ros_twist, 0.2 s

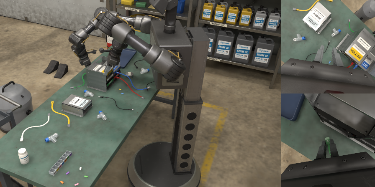R 519 -352 34, -37 -10 -92, -25 97 0, 13. L 412 -38 204, 43 -1 -90, -2 -100 0, 27. Base. Camera 371 1538 1142, -9 -81 -57, -100 9 3

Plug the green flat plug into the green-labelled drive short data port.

right_twist: {linear: {x: 0.006, y: 0.000, z: 0.200}, angular: {x: 0.00, y: -0.26, z: 0.00}}
right_gripper: {position: 0.000}
left_twist: {linear: {x: 0.000, y: 0.000, z: 0.000}, angular: {x: 0.00, y: 0.00, z: 0.00}}
left_gripper: {position: 0.027}
cmd_vel: {linear: {x: 0.000, y: 0.000}, angular: {z: 0.00}}
